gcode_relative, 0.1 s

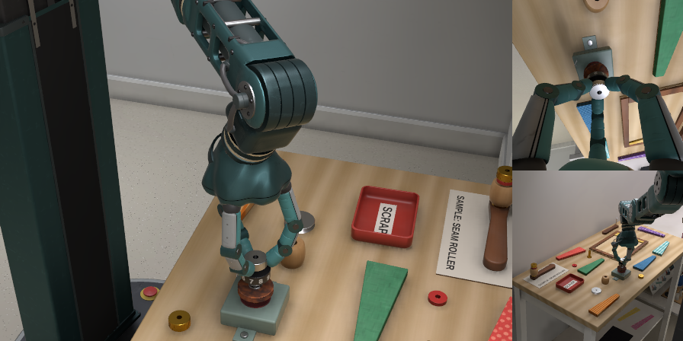R 482 -278 89, 11 -4 -99, 90 -43 12, 19, tips 0 -16 151, 17 10 152, -15 9 151. Base. Camera 854 -909 707, -42 72 -56, 86 51 0

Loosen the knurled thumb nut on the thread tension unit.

G91 G1 X0.5 Y0.0 Z-0.8 A-0.1 B0.3 C12.3 S15.4
M100 (index) -0.1 0.0 -1.3
M100 (middle) 1.0 0.0 0.1
